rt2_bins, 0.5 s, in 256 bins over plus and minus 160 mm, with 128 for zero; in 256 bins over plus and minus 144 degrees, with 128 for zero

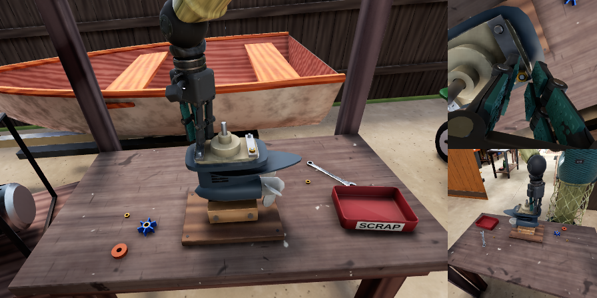R 715 -155 261, 0 0 -100, 49 87 1, 19. Base. Camera 236 -330 553, 80 20 -56, 20 -98 -7

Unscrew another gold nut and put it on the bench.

0 128 129 131 128 128 76 212 128 128 128
